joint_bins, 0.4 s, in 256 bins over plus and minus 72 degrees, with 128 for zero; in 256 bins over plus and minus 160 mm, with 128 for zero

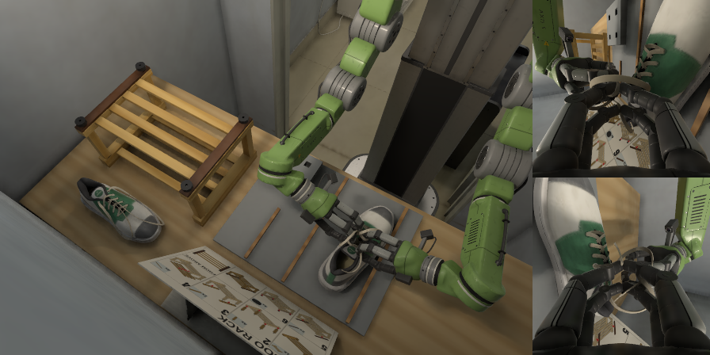R joints 2 -5 43 60 104 -118 -45, 502 11 138, -1 90 -44, -1 44 90, 0, tips 18 -3 143, 18 8 143, -18 7 144, -18 -4 142. L joints 10 -3 43 57 109 -126 -44, 515 45 137, 1 -89 -45, -1 45 -90, 0, tips 18 2 143, 18 -9 144, -18 -6 143, -18 6 142. Torso joints 757. Base. Camera 878 60 1024, -38 -31 -87, -57 82 -4

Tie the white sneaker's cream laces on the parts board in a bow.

124 126 134 133 115 123 138 0 128 128 128 128 128 128 128 128 128 128 128 128 124 126 134 133 115 124 137 0 128 128 128 128 128 128 128 128 128 128 128 128 128 128 128 128
